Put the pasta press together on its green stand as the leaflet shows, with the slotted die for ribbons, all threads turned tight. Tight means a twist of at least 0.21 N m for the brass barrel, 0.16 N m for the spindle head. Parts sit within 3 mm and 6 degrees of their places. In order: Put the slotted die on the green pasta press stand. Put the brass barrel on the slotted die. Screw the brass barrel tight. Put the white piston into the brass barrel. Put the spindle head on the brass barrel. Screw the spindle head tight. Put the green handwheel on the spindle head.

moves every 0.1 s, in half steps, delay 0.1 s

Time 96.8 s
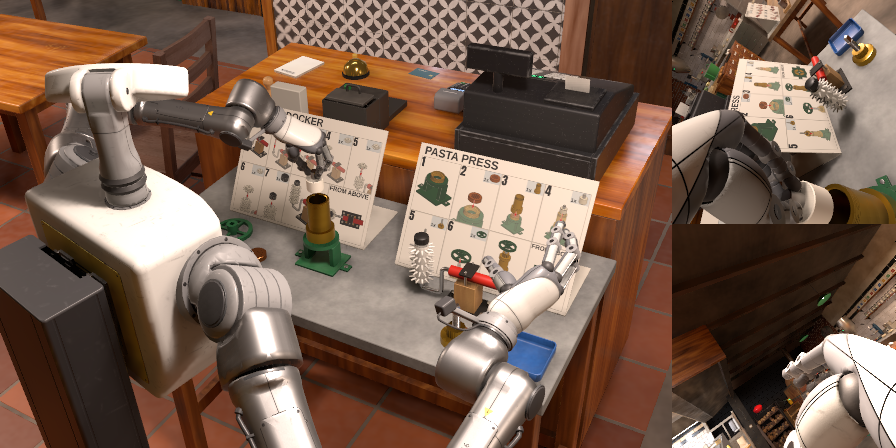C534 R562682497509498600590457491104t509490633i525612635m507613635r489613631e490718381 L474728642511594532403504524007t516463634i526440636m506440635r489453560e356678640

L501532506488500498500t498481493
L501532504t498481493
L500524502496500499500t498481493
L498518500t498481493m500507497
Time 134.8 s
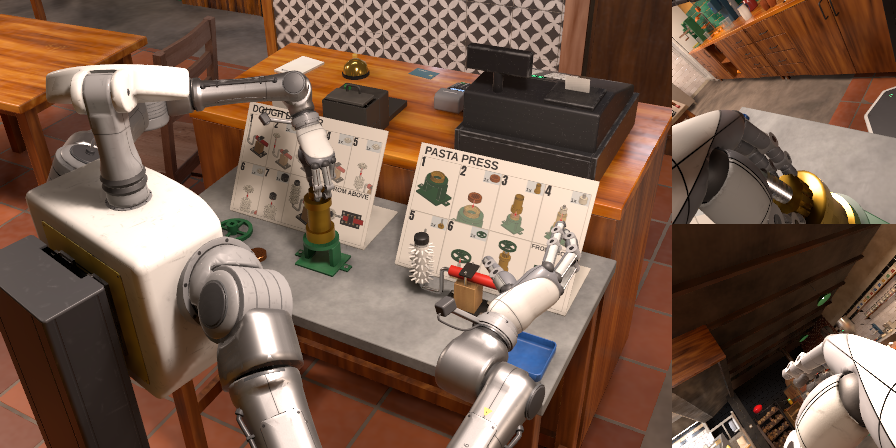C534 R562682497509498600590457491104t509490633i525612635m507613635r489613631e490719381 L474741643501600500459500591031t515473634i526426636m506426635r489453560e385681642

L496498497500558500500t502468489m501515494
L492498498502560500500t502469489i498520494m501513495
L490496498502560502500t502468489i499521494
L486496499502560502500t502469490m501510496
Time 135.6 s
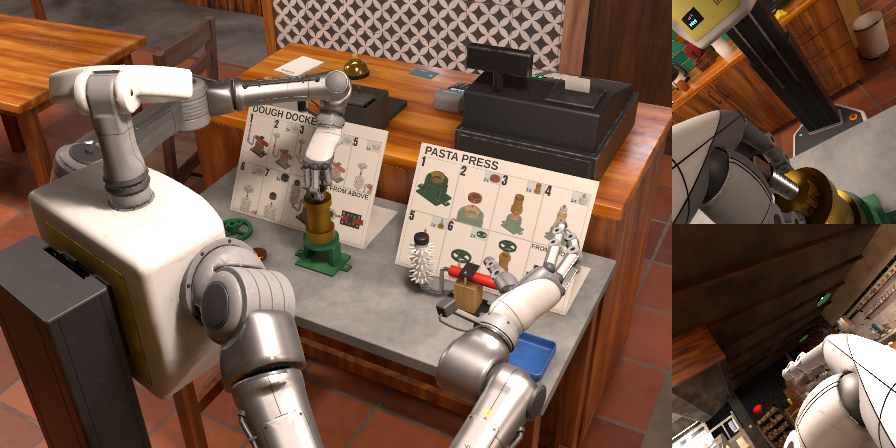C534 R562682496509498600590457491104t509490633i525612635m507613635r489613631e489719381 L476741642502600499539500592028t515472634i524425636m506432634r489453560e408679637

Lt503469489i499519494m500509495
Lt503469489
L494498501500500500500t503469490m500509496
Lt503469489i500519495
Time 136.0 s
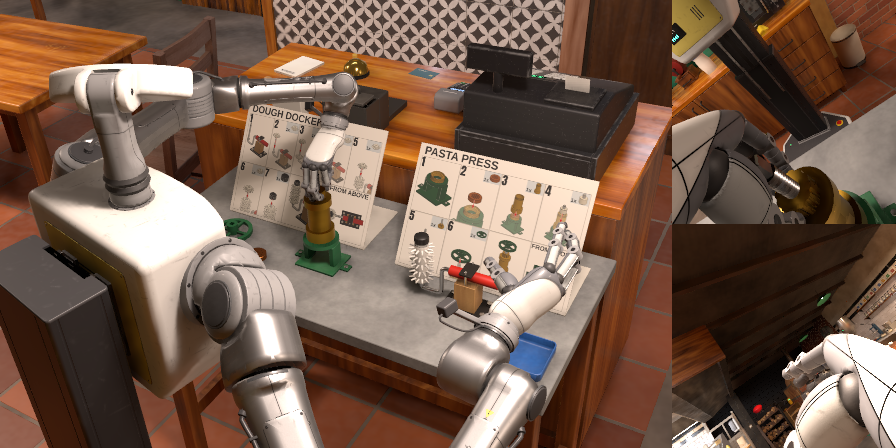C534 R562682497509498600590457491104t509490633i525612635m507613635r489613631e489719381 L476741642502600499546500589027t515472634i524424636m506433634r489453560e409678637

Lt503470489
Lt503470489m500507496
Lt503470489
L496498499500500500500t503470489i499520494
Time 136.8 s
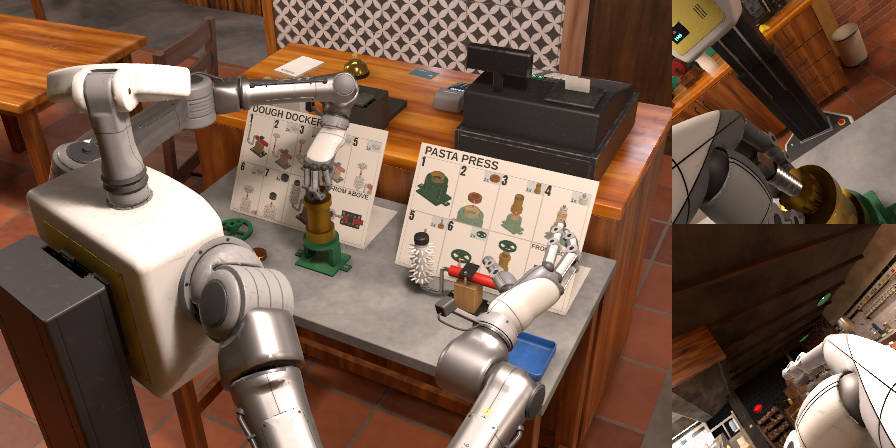C534 R562682497509498600590457491104t509490633i525612635m507613635r489613631e490719381 L477741641502600498546501589024t515470633i526424636m506436632r489453560e411678636

Lt504469489
Lt504469489i497523493
Lt504469489
L494500501t502478493i498517495m500503498
L485498505502502500500t501493498i499505499m500501499
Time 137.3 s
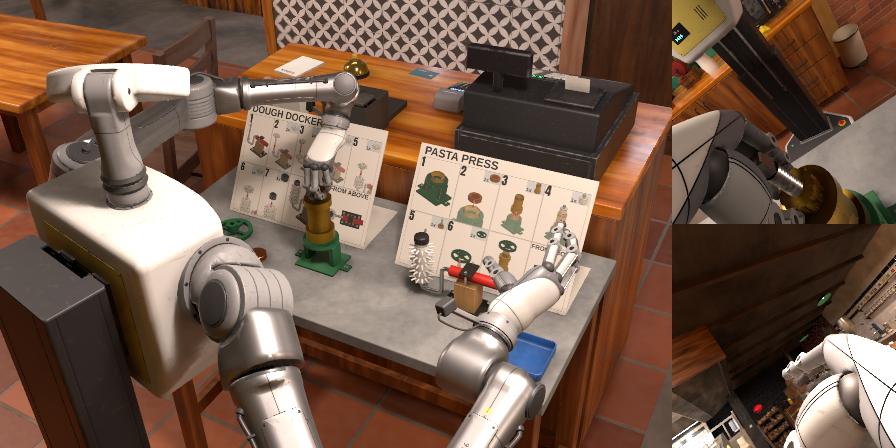C534 R562682497509498600590457491104t509490633i525612635m507613635r489613631e490718381 L477741641502600498546501589023t515470634i526425636m506437633r489453560e411678636

L476498510504504501500t500501500i500499500m500499500e493486505
L478500510504504503500e498480502
Lt500499500i501499500m500499500e504484499
Re506502503 L484500509502502500500t500498499i500499500m501500500
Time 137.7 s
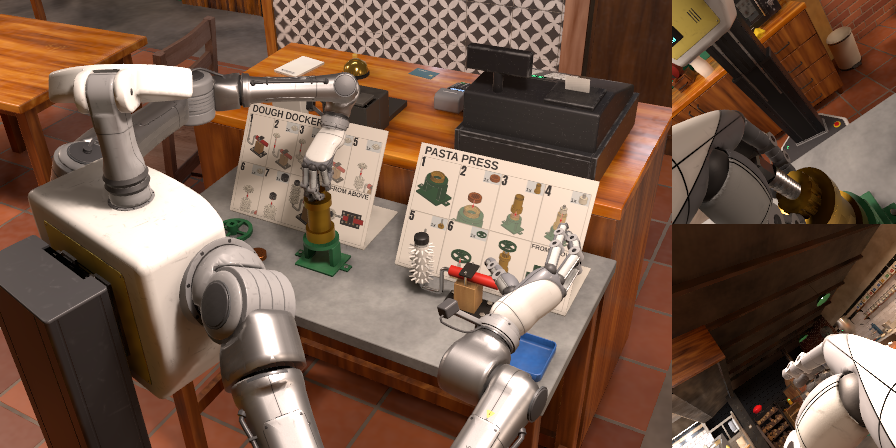C534 R563682496509498600590457491104t509490633i525612635m507613635r489613631e490719381 L476741641501600499549500587029t515474634i526423636m505435633r489453560e410676637

Lt500500499i500497500m501498500
Lt500503499i500495499m501490500r500502503
L486500508502496502500t499507500i500493499m502483501r500503507
L491500504500474500500t499509500i500495499m503483500r500503507
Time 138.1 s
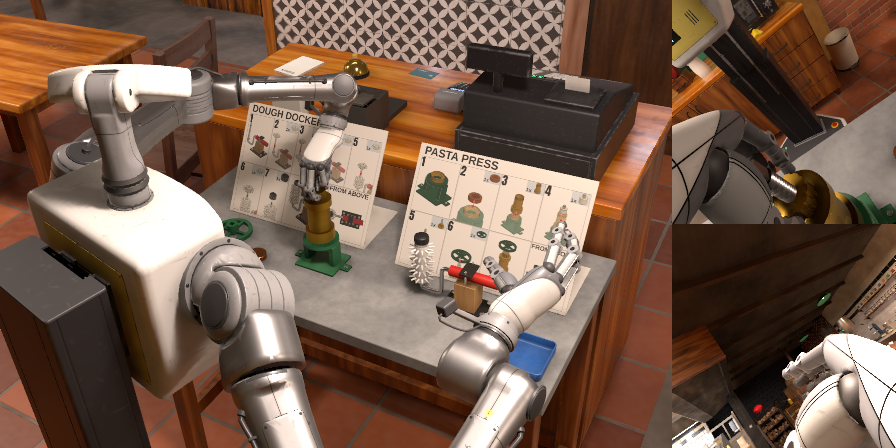C534 R562682497509498600590457491104t509490633i525612635m507613635r489613631e490719381 L475741643501600499549500587038t514477633i526419636m505426634r489455562e410675637

L496500499500452500500t499505501i500499500m502488501r500501506
L498498498500442500500t500501500m500498501r500500504e465492511
Re504502503 L498496498500436500500m499503501r500500503
L498498500500416498500r500500502
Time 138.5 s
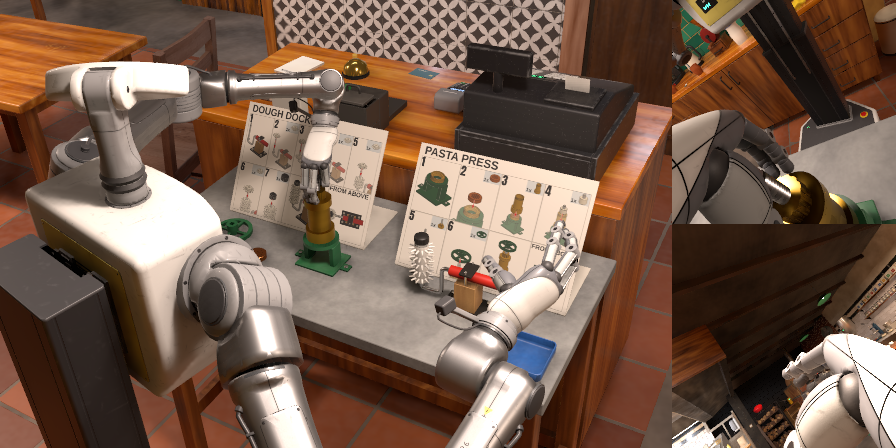C534 R562681497509498600590457491104t509490633i525612635m507613635r489613631e490718381 L474741643501600500518500598051t513483634i526417636m507414635r489457570e404675639

L496494499498408498500m500502500
L496460501498438498500
L494436499498476498500
L498422498
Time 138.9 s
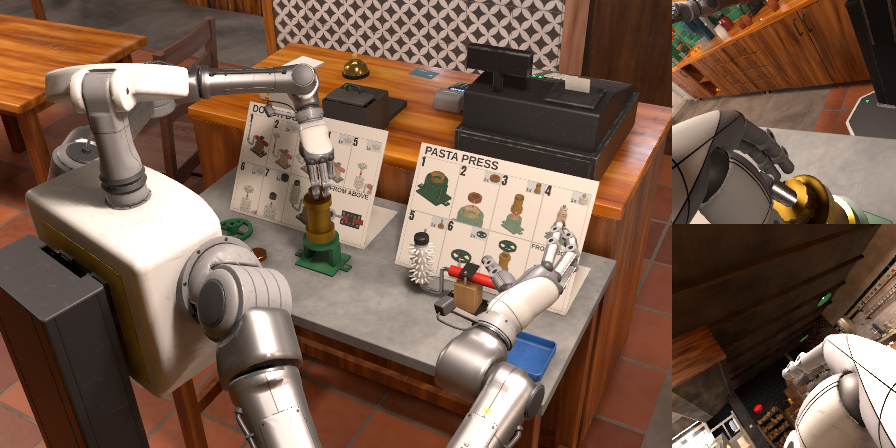C534 R561681497509498600590457491104t509490633i525612635m507613635r489613631e490718380 L474737643500600501469499595049t513482634i526417636m507416635r489457571e389672642

L500422498
L496424499505498497500
L483430505511496494500
L458444516518490489500e435456499
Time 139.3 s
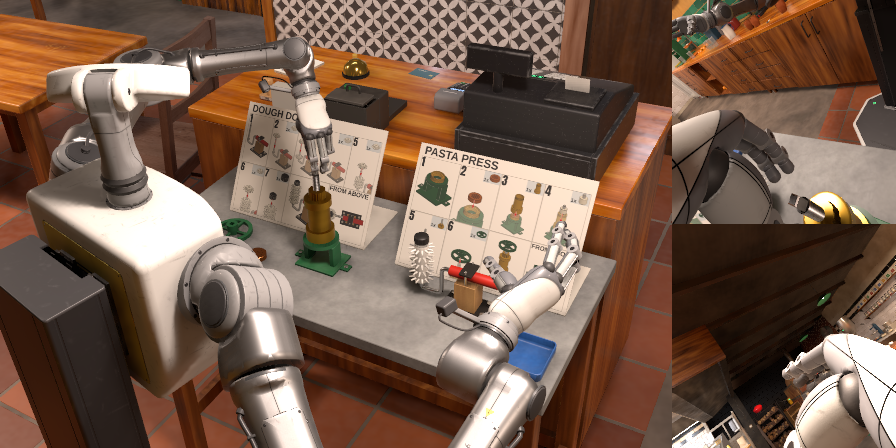C534 R562682497509498600590457491104t509490633i525612635m507613635r489613631e490719381 L474721643502600503467498594049t513482634i526417636m507416635r489457571e386665642

L435466528523484484500
L417494541522480482500
L405520547516478481500
L405540549512478482500
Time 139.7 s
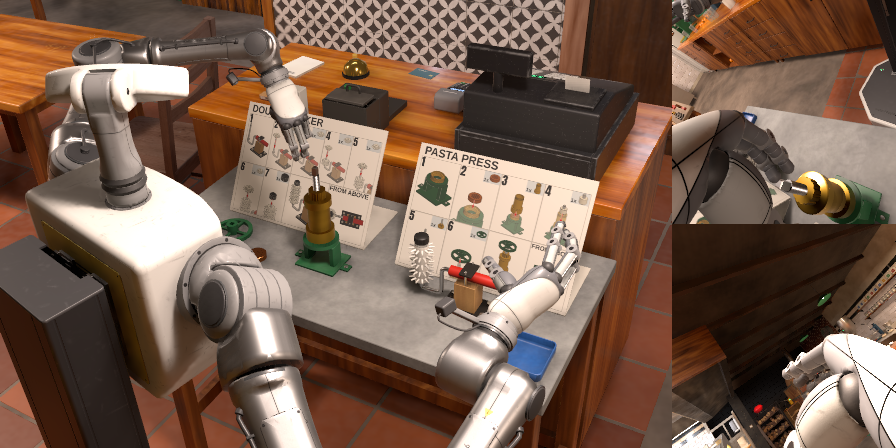C534 R562682497509498600590457491104t509490633i525612635m507613635r489613631e490718381 L461716650512597520455487588049t513482634i526417636m507416635r489457571e367658641

L409550547507478483500e399500474
L416556545501478486500
L418560543496478487500
L420566543494478489500
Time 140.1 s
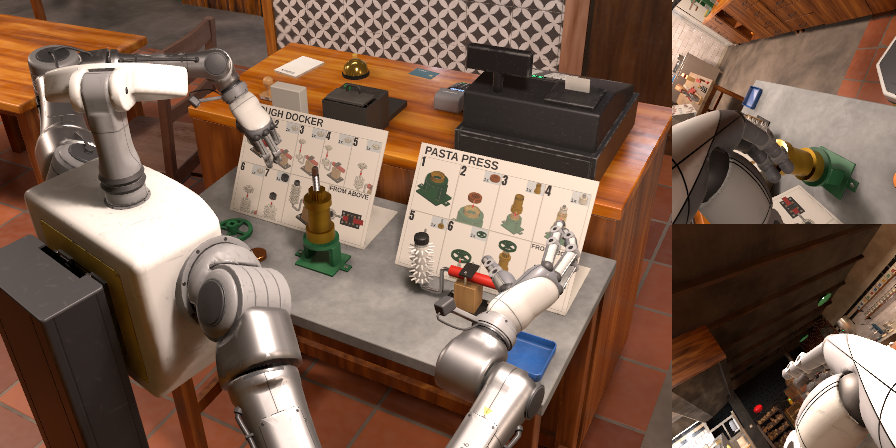C534 R562682497509498600590457491104t509490633i525612635m507613635r489613631e490718381 L442727661519595526440490579049t513482634i526417636m507416635r489457571e344659636

L424570542494476491500
L427576539493476493500
L432580536493476493500
L436582534495476495500e483518493
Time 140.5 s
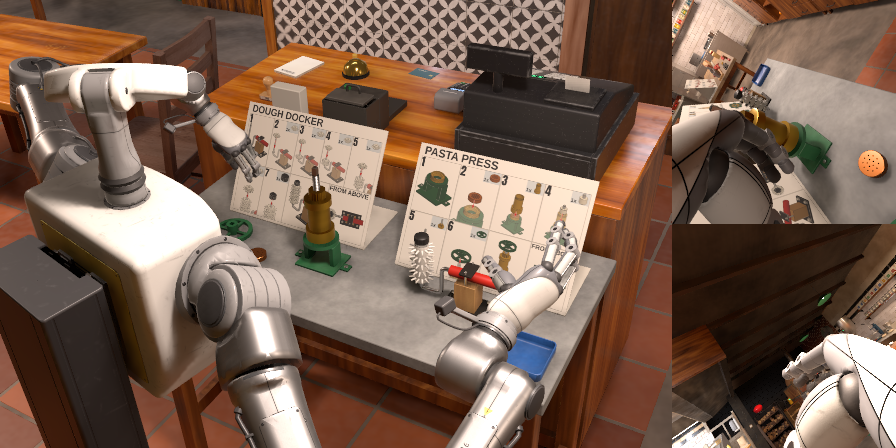C534 R562682497509498600590457491104t509490633i525612635m507613635r489613631e490718381 L427743669521595525426499568049t513482634i526417636m507416635r489457571e334662631

L441584531497476495500
L450582525499478494500
L460572517503482494500
L478542510
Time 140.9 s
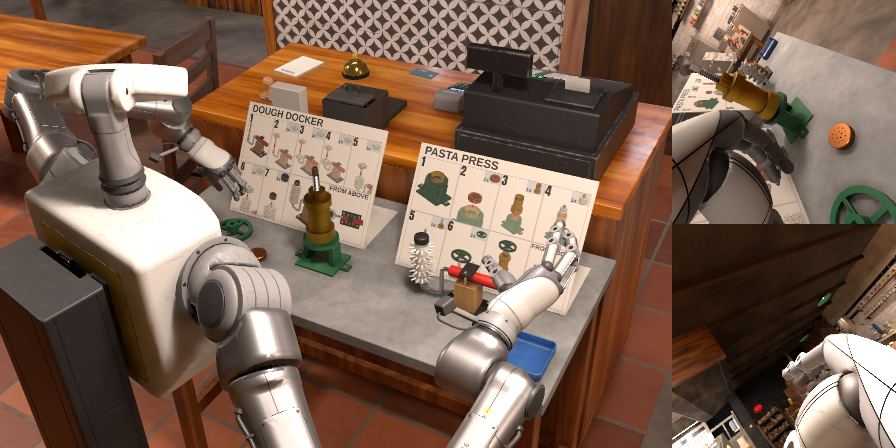C534 R562681497509498600590457491104t509490633i525612635m507613635r489613631e490719381 L415761676521594526416504554049t513482634i526417636m507416635r489457571e330667630

L491512502502496500500
hold
hold
hold
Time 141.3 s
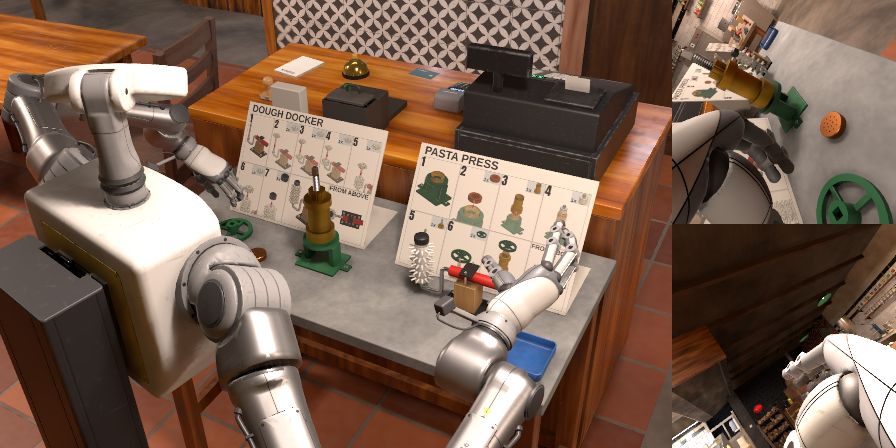C534 R562682497509498600590457491104t509490633i525612635m507613635r489613631e490719381 L413764677520594528414503552049t513482634i526417636m507416635r489457571e329670629

hold
L500498498
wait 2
L500502498
L502526502
L503552507
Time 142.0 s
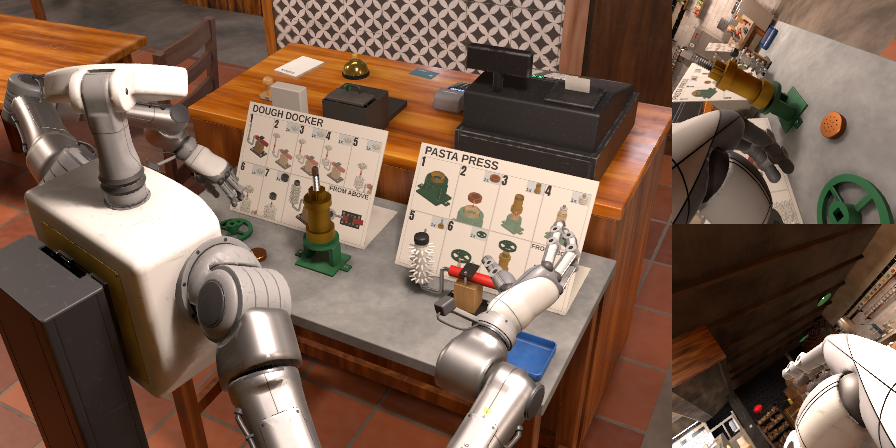C534 R562682497509498600590457491104t509490633i525612635m507613635r489613631e490719381 L414764677520594528414503552049t513482634i526417636m507416635r489457571e329670629

L502568509500502498500
L500568508e526550511
L499556504
L500540500t500499500i500502500m500502500
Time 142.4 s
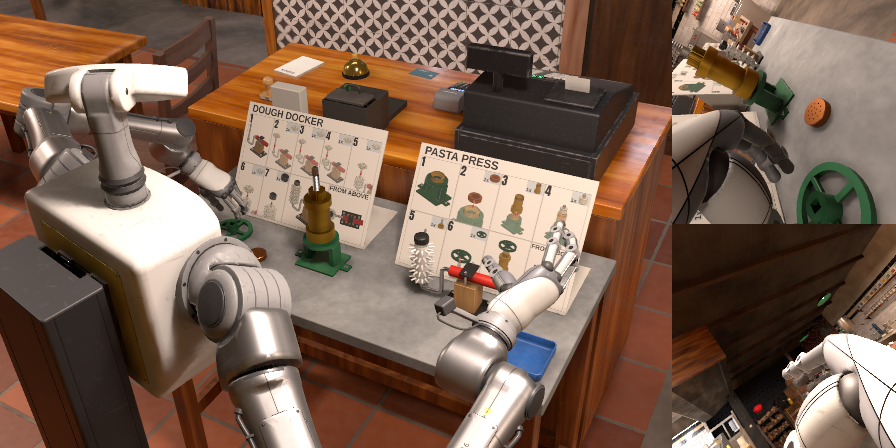C534 R562682497509498600590457491104t509490633i525612635m507613635r489613631e490719381 L414777679521594527415504553049t513482634i526417636m507416635r489457571e334680631

L498532498t500500501i500501500m500501500
L498528498t500492499i499505499m500504499r500500499
L500518498t500499500i500502500m500501500r500500501
L500506498t500498500
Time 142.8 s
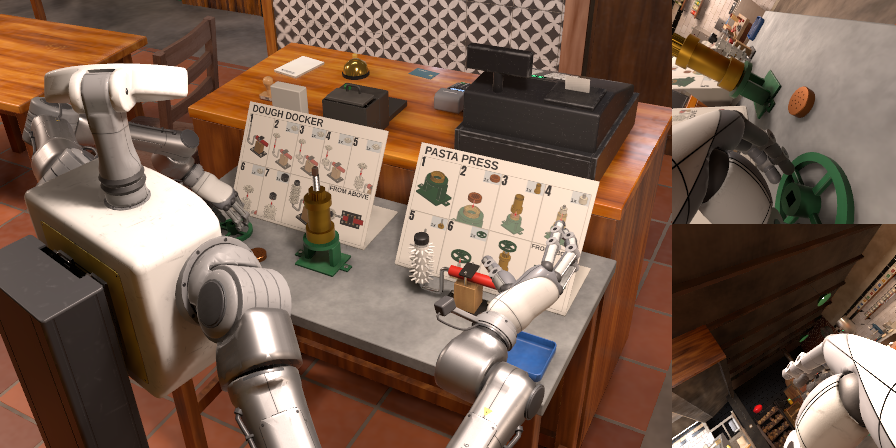C534 R562681497509498600590457491104t509490633i525612635m507613635r489613631e490719381 L414785679521594527415504553046t513480634i526419635m507418635r489457571e336685632

Lt500489498i500506499m500505499r500500499
Lt500500501i500499500m500501500r500500499
Lt500501500i500501500r500500499
L498498498t499504501i500502501m500502501r500500501
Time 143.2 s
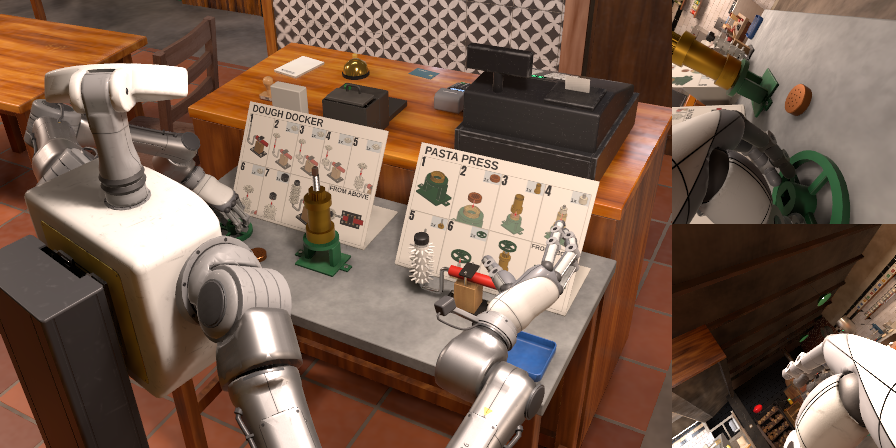C534 R562682497509498600590457491104t509490633i525612635m507613635r489613631e490719381 L414786679521594528415504552034t515473633i526424635m507422634r489457570e336686632

L496498499500500502500i500508500m500506500
Li500510500m500510500
Li500506500m500510500
Li500505500m500504500
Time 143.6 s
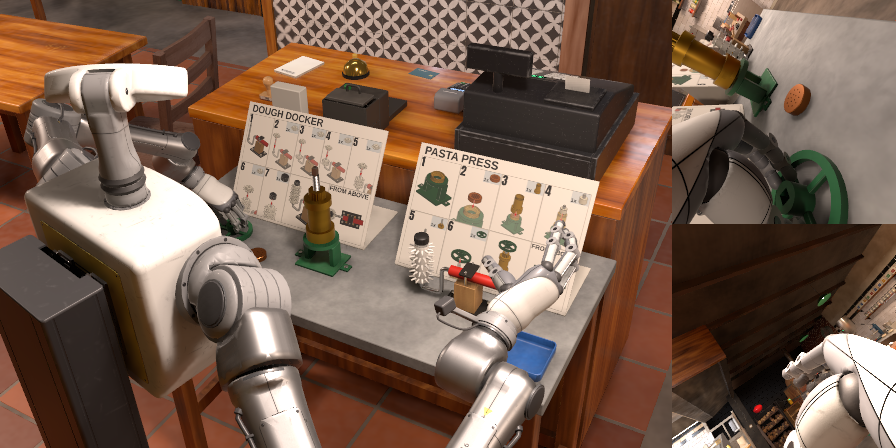C534 R562682497509498600590457491104t509490633i525612635m507613635r489613631e490719381 L414786679521594527415503553033t514477634i526429635m507427635r489457571e336686632

Lt500497500i500502500m500500499
Lt501490498i499504498m500501498r500500498
Lt501484496i499506497m500505497r500500497
L498492498t501482495i498509497m499507497r500500497
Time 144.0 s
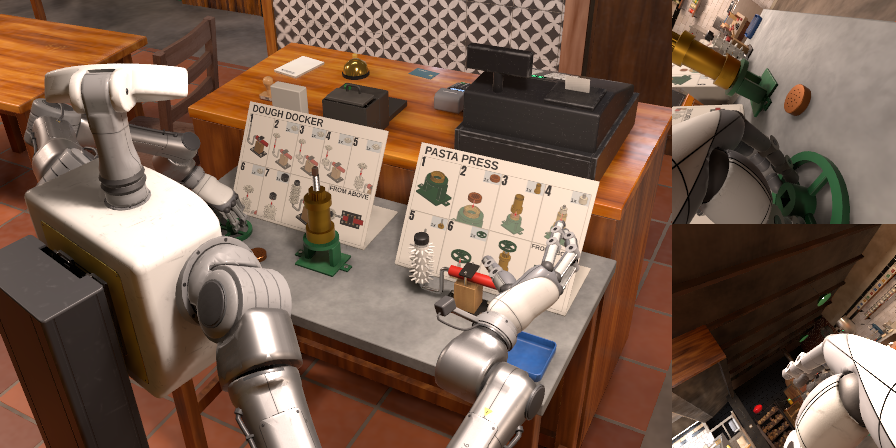C534 R562682497509498600590457491104t509490633i525612635m507613635r489613631e490719381 L414786679521594527415503553027t515474634i526432636m507430634r489457571e336686632

L498480498t500491498i499506499m499504499r500500497
L503450496t500489498i499508499m500506499r500500497
L505420495t500487497i499509497m500507498r500500497
L510396490500502500500t501485496i499509497m500508497r500500497e482432497
